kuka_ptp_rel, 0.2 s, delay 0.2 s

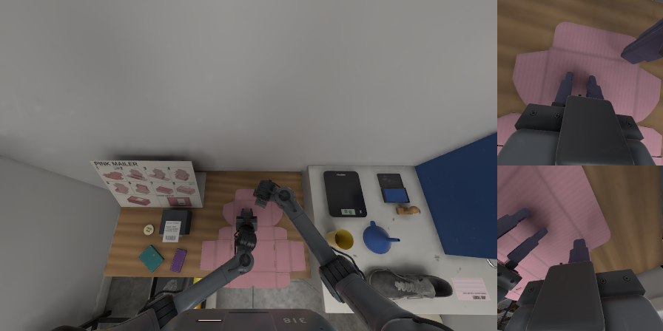R joints 6 6 -31 79 -35 -78 -4, 383 -67 850, 3 0 -100, 93 -37 3, 0. L joints -9 4 -58 76 46 -34 19, 325 8 821, 62 -1 -78, -1 -100 0, 30. Torso joints 640. Base. Head 0 69. Camera 216 0 1747, 36 0 -93, 0 -100 0

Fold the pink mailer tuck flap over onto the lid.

R: PTP_REL {A1 6.80, A2 -2.13, A3 -1.95, A4 -8.69, A5 -1.82, A6 2.58, A7 -5.59}
R: GRIP(0.3)
